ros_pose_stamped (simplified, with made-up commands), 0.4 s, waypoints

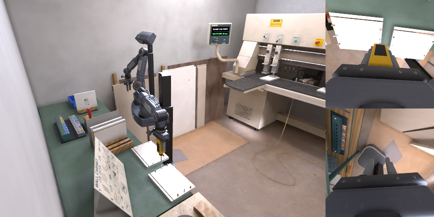R 151 -418 157, 0 0 -100, -71 -71 0, 34. L 121 796 194, 0 0 -100, 31 -95 0, 42. Base. Camera 397 1768 946, -26 -86 -43, -96 29 -1
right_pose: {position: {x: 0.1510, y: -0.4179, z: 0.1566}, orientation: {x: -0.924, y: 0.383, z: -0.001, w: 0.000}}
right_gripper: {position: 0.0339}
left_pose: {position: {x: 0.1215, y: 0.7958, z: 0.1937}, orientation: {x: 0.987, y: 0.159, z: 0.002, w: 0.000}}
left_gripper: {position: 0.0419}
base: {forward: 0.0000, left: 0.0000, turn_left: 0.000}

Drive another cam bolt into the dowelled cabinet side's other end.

right_pose: {position: {x: 0.1510, y: -0.4172, z: 0.1572}, orientation: {x: -0.924, y: 0.383, z: -0.002, w: 0.000}}
left_pose: {position: {x: 0.1212, y: 0.7958, z: 0.1817}, orientation: {x: 0.988, y: 0.153, z: 0.003, w: 0.002}}
left_gripper: {position: 0.0319}
base: {forward: 0.0000, left: 0.0001, turn_left: 0.000}
